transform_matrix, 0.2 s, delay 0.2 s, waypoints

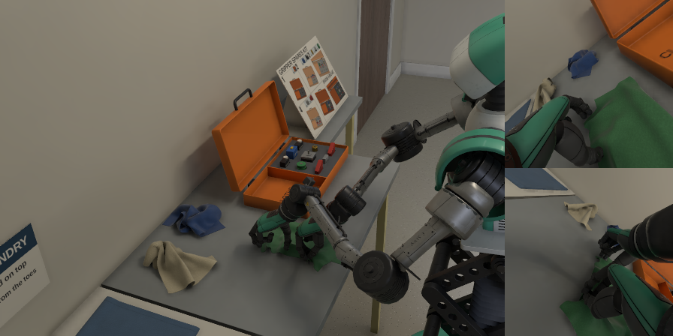R 446 168 817, 0 0 -100, 100 4 0, 0, tips 16 48 120, 23 56 125, 2 51 122, -10 43 56, -22 42 51. L 560 159 820, -1 -1 -100, -100 -7 1, 62, tips 15 -8 124, 24 -85 125, 6 -85 125, -10 -40 66, -22 -39 59. Base. Camera 12 1314 1838, 39 -76 -51, -90 -42 -6
right matrix: -0.037 0.999 -0.003 0.446 0.999 0.037 0.005 0.168 0.005 -0.002 -1.000 0.817; gripper: 0.000; thumb: 0.016 0.048 0.120; index: 0.023 0.056 0.125; middle: 0.002 0.051 0.122; ring: -0.010 0.043 0.056; little: -0.022 0.042 0.051
left matrix: 0.075 -0.997 -0.013 0.560 -0.997 -0.074 -0.005 0.159 0.004 0.013 -1.000 0.820; gripper: 0.062; thumb: 0.015 -0.008 0.124; index: 0.024 -0.085 0.125; middle: 0.006 -0.085 0.125; ring: -0.010 -0.040 0.066; little: -0.022 -0.039 0.059
base: 0.000 0.000 0.000

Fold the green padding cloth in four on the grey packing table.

right matrix: -0.043 0.999 -0.005 0.446 0.999 0.043 0.003 0.168 0.003 -0.005 -1.000 0.817; thumb: 0.020 0.072 0.106; index: 0.020 0.039 0.117; middle: 0.005 0.041 0.116; ring: -0.011 0.042 0.056; little: -0.021 0.041 0.051
left matrix: 0.075 -0.997 -0.012 0.561 -0.997 -0.074 -0.006 0.159 0.005 0.013 -1.000 0.813; index: 0.024 -0.086 0.125; ring: -0.010 -0.041 0.065; little: -0.021 -0.040 0.059
